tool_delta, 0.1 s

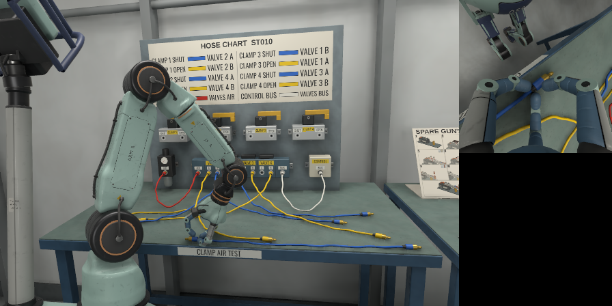R -120 457 933, -49 87 8, -30 -25 92, 18, tips 0 -16 133, 17 10 132, -13 8 133. Base. Camera 463, -1 19 98, 100 4 0

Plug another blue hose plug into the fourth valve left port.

R497498506500500500482t500504500i496498501m505497500 B500500500
